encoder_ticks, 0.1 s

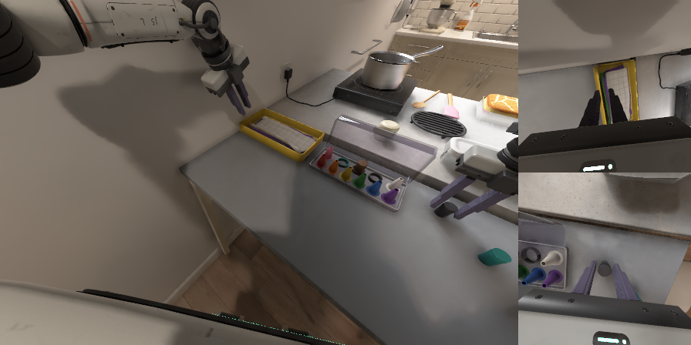R joints 102 69 -105 92 -86 86 -128, 463 -430 26, 0 0 -100, -50 -86 0, 40. L joints 114 25 -117 65 -67 60 -86, 679 159 141, 39 -19 -90, 77 -46 43, 20. Torso joints 337. Base. Head 10 48. Camera 148 14 424, 66 12 -74, 17 -98 0
3207,2835,856,3095,1067,3027,597,40,3344,2335,714,2785,1284,2726,1070,20,337,0,0,2048,2162,2594

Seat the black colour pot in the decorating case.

3207,2835,856,3095,1067,3027,597,37,3344,2335,714,2785,1284,2726,1070,20,337,0,0,2048,2162,2594
